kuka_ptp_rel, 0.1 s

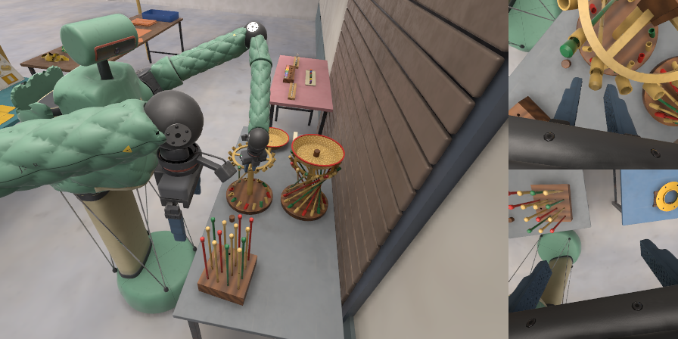R joints 19 117 2 117 123 -97 25, 496 -551 1446, 0 0 -100, 0 -100 0, 110. L joints 116 22 -127 119 -72 69 18, 585 42 1056, -14 21 -97, 90 43 -4, 29. Torso joints 782. Base. Camera 632 -890 1868, -2 75 -66, 100 8 5

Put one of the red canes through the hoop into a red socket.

L: PTP_REL {A1 0.22, A2 -0.94, A3 1.42, A4 -0.43, A5 0.24, A6 -0.76, A7 2.09}
